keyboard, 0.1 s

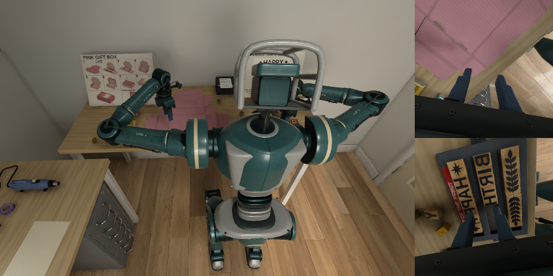R 403 740 828, -1 100 1, 6 1 -100, 32. L -198 659 783, -1 100 0, 53 0 -85, 42. Base. Camera 801, -1 72 69, 100 1 0

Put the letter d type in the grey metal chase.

R> a18 w18 q1 z9
